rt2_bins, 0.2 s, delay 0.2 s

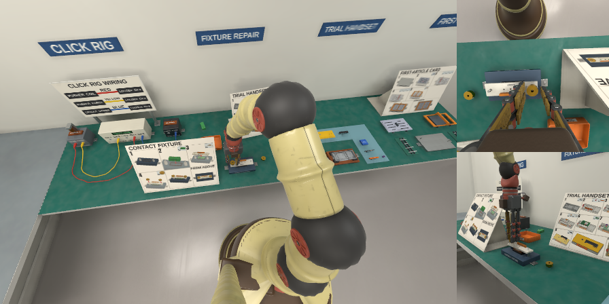R 477 244 80, -1 0 -100, -28 96 0, 36. Base. Camera 43 205 939, 49 7 -87, 15 -99 0

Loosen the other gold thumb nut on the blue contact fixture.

0 128 128 128 128 128 109 185 128 128 128
